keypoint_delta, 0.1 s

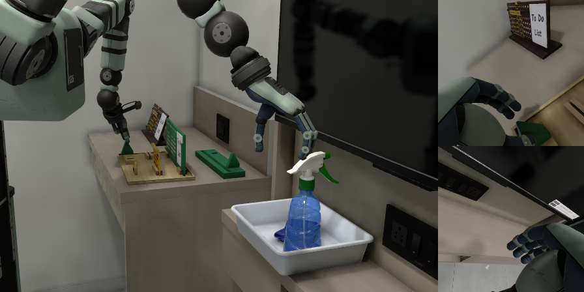R 106 208 791, -1 100 1, 94 1 -34, 61, tips 13 3 105, 17 76 105, 3 76 105, -11 76 102. L -313 425 1715, 29 95 15, 30 6 -95, 31, tips 12 -18 105, 20 -60 105, 5 -61 106, -8 -34 55. Base. Camera 507, 1 25 97, 100 -2 0

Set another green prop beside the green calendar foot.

R500500501495499501504499498t501500500i500501500m500500500 L498523503502500495500500503t500500500i500500500m500500500r500500500 B500500500
